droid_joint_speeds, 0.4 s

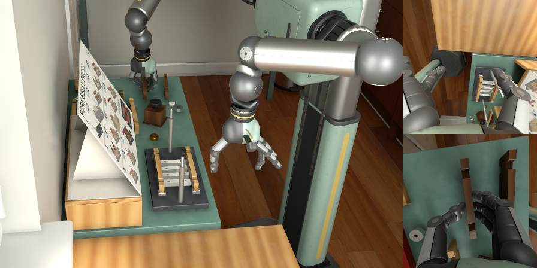R joints 104 65 -136 108 -75 -12 -29, 368 -492 42, -17 -30 -94, -94 34 6, 9, tips 0 -14 145, 23 12 147, 0 12 147, -23 12 147. L joints 131 60 -129 128 -76 14 -42, 414 308 223, 0 0 -100, 96 -27 0, 96, tips 0 58 145, 23 -102 129, 0 -56 147, -23 -102 129. Torso joints 761. Base. Camera 1033 1304 1078, -38 -74 -55, -91 42 6

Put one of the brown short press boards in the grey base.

[0.13, -0.06, 0.17, 0.18, -0.23, 0.20, 0.38, 1.00, 0.000, 0.000, 0.000, 0.000, 0.000, 0.000, 0.000, 0.000, 0.000, 0.000, 0.000, 0.000, 0.00, 0.00, 0.00, -0.01, 0.00, 0.00, 0.00, 0.23, 0.000, 0.000, 0.000, 0.000, 0.000, 0.000, 0.000, 0.000, 0.000, 0.000, 0.000, 0.000, 0.000, 0.000, 0.000, 0.000]
